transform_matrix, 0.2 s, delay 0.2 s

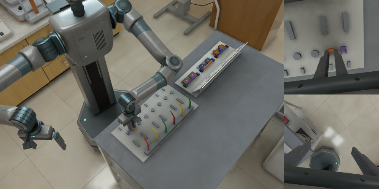R 503 -469 266, 0 1 -100, -64 -77 0, 128. L 536 -61 24, 0 -1 -100, 17 -99 1, 16. Base. Camera 1179 -359 1316, -50 30 -81, 59 80 -7
right matrix: 0.766 -0.643 0.000 0.503 -0.643 -0.766 0.006 -0.469 -0.004 -0.004 -1.000 0.266; gripper: 0.128
left matrix: 0.986 0.166 0.001 0.536 0.166 -0.986 -0.009 -0.061 -0.001 0.009 -1.000 0.024; gripper: 0.016
base: 0.000 0.000 0.000

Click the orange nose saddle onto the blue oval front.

left matrix: 0.986 0.166 0.001 0.536 0.166 -0.986 -0.009 -0.059 -0.001 0.009 -1.000 0.035; gripper: 0.000
